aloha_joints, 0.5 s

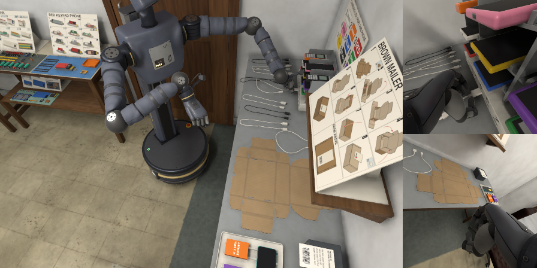R joints 73 29 -72 118 -136 100 -103, 505 -58 968, 0 0 -100, 100 0 0, 12, tips 17 28 106, 17 66 108, 6 44 74, -10 40 66, -22 39 60. L joints 85 60 -122 72 -123 77 -13, 518 622 796, 35 29 -89, 64 -77 1, 12, tips 17 -28 106, 17 -67 108, 7 -43 74, -10 -41 66, -21 -39 59. Torso joints 663. Base. Camera 1133 -464 1804, -54 34 -77, 60 80 -6
[1.488, 1.042, -2.125, 1.257, -2.146, 1.346, -0.219, 0.13, 0.017, -0.028, 0.106, 0.017, -0.067, 0.108, 0.007, -0.043, 0.074, -0.010, -0.041, 0.066, -0.021, -0.039, 0.059, 1.277, 0.511, -1.250, 2.063, -2.374, 1.738, -1.799, 0.13, 0.017, 0.028, 0.106, 0.017, 0.066, 0.108, 0.006, 0.044, 0.074, -0.010, 0.040, 0.066, -0.022, 0.039, 0.060, 0.663, 0.000, 0.000, 0.000]

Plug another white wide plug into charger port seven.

[1.590, 1.081, -2.103, 1.570, -2.235, 1.522, -0.127, 0.13, 0.016, -0.027, 0.106, 0.017, -0.067, 0.108, 0.007, -0.043, 0.075, -0.010, -0.040, 0.065, -0.021, -0.039, 0.059, 1.277, 0.512, -1.250, 2.060, -2.373, 1.736, -1.801, 0.13, 0.017, 0.027, 0.106, 0.017, 0.066, 0.108, 0.006, 0.044, 0.073, -0.010, 0.040, 0.066, -0.021, 0.039, 0.059, 0.663, 0.000, 0.000, 0.000]
